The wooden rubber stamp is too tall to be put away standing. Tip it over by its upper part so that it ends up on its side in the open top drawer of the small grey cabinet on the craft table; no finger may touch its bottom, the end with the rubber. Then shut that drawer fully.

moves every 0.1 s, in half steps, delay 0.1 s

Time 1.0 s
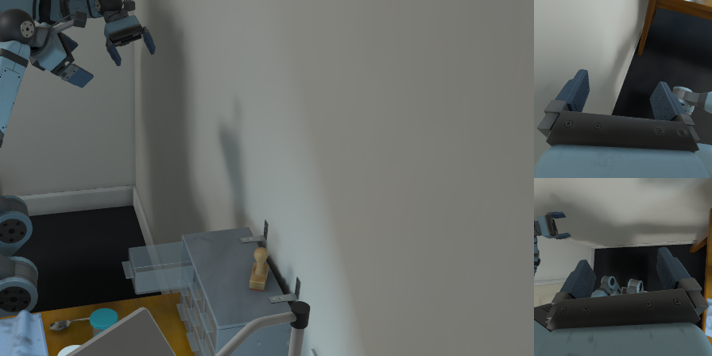C531 R415678647554562557547534418094e366728564 L429719764551559438416519449094e344726864

hold
R505502494500502500500
R514506488499504499500
R529514475497506497500
R544520459494510497497
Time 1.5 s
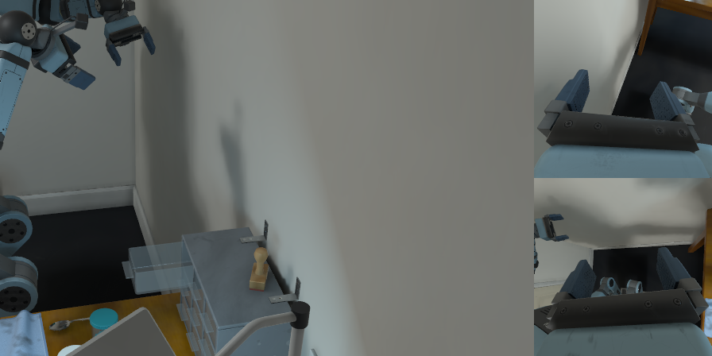C531 R417679645556562555545533417094e365729565 L429719764551559438416519449094e344726864

R561528444493516496500
R572532436493518493500
R576534431493520493500
R578536428491522495497
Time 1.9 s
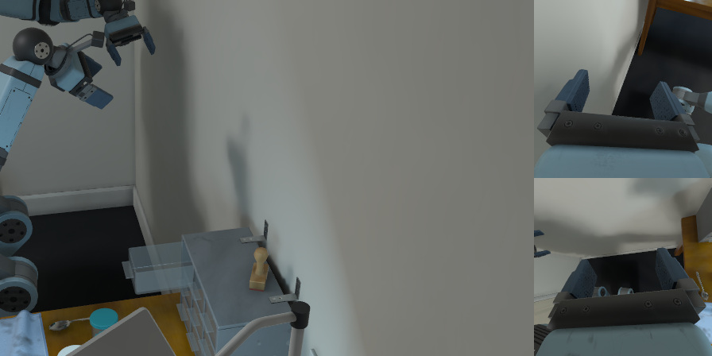C531 R431685632564563545537527411091e362735567 L429719764551559438416519449094e344726864

R580536427490522493500
R577534427491520492500
R574534430491520492500
R576534431491520492497
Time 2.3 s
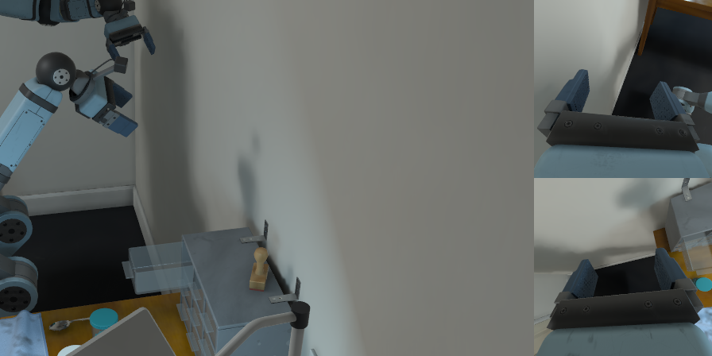C531 R448693616573562531524520405088e359739568 L429719764551559438416519449094e344726864

R576532431491520492500
R576532428494520492500
R576532428494520492500
R576534431491520492500
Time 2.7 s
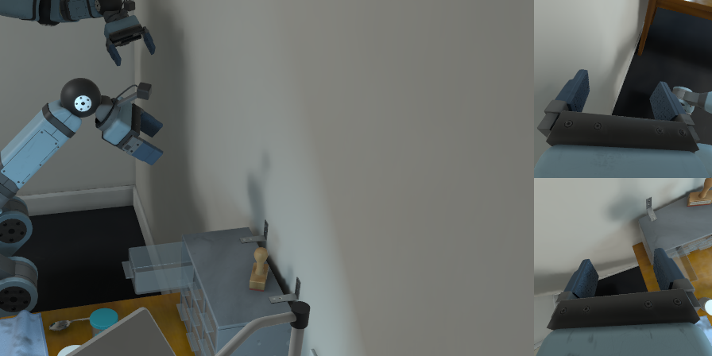C531 R465700601579559516510513401085e358740568 L429719764551559438416519449094e344726864

R576532431491520492500
R574530430493520490496
R576532428493520490500
R577532427493520490494
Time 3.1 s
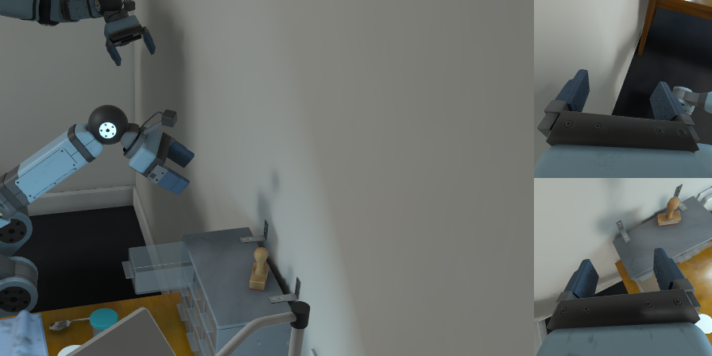C531 R482708585584555501496507400085e361738568 L429719764551559438416519449094e344726864

R577532427493520490500
R576532428491520489500
R569528436493518490500
R561524444494516492500
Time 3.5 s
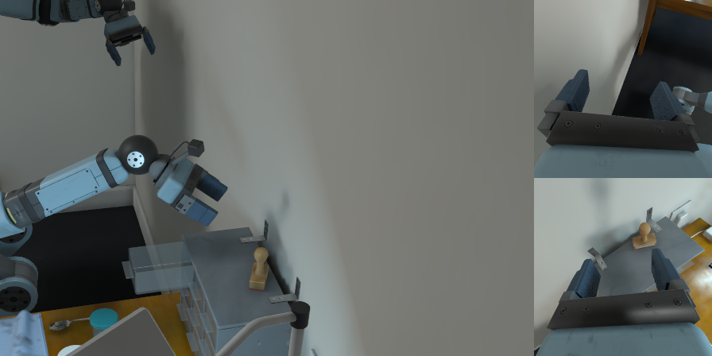C531 R498715569586548485482502402079e367736569 L429719764551559438416519449094e344726864

R547518456496514493500
R530512471497508494500
R515504487498504496500
R506500497
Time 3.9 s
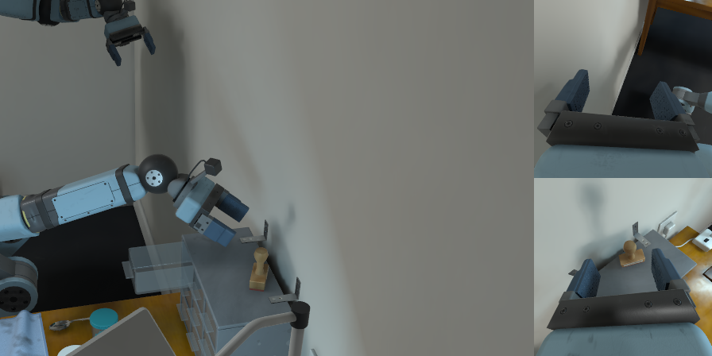C531 R507719561587544477474500403079e374735572 L429719764551559438416519449094e344726864

R501498499
hold
R500500500500500500495
R503504497500498500500
R507512493500496500491
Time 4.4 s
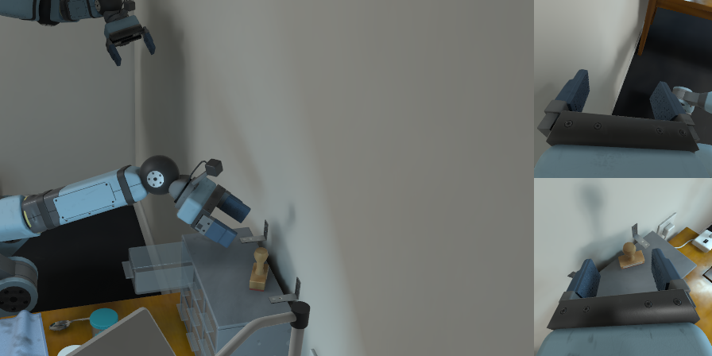C531 R508719561587544476474500404074e374735573 L429719764551559438416519449094e344726864

R515524484500492500500
R525536479500488500490
R532538481500488500500
R538532486500492500493
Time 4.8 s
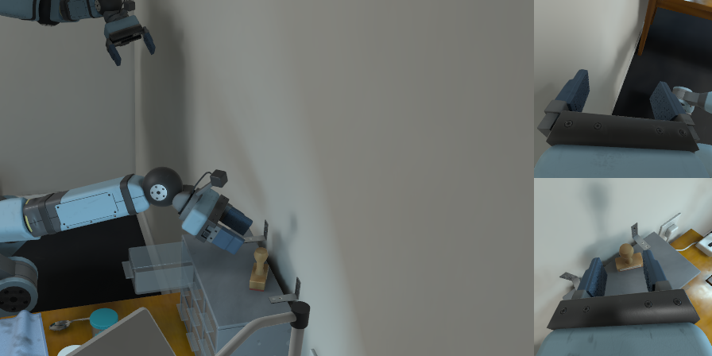C531 R511724558588544481479500402055e375734573 L429719764551559438416519449094e344726864

R538526492
R535520495
R525512496
R514506497
